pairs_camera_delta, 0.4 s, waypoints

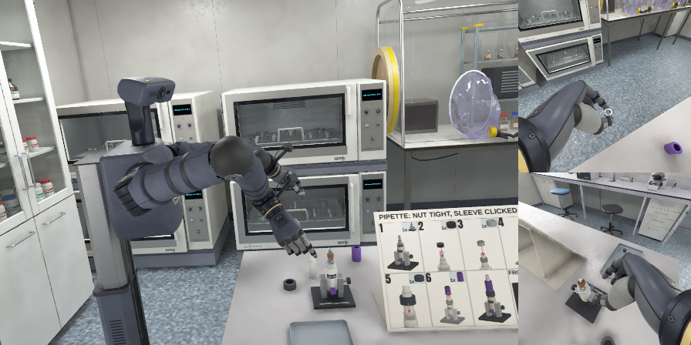R 144 216 1065, 61 74 29, 16 24 -96, 20, tips 15 22 125, 15 71 126, 6 43 74, -10 41 66, -21 39 60. L 156 73 1419, 60 80 8, -23 27 -94, 5, tips 16 -33 124, 16 -60 125, 7 -45 62, -10 -43 56, -22 -42 51. Base. Camera 1554, -8 -96 -25

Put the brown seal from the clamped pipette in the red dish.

R: position x=+53 y=+14 z=+11 rotation rx=+0.0 ry=+0.0 rz=+0.1 grip=+1 thumb thumb_x=+0 thumb_y=+0 thumb_z=+0 index index_x=+0 index_y=+0 index_z=+0 middle middle_x=+0 middle_y=+0 middle_z=+0 ring ring_x=+0 ring_y=+0 ring_z=+0 little little_x=+0 little_y=+0 little_z=+0 | L: position x=+0 y=+0 z=+0 grip=-5 thumb thumb_x=+1 thumb_y=-14 thumb_z=-5 index index_x=+2 index_y=+15 index_z=-5 middle middle_x=+0 middle_y=+0 middle_z=+0 ring ring_x=+0 ring_y=+1 ring_z=+0 little little_x=+1 little_y=+1 little_z=+0 | base forward=+0 left=+0 turn_left=+0.0
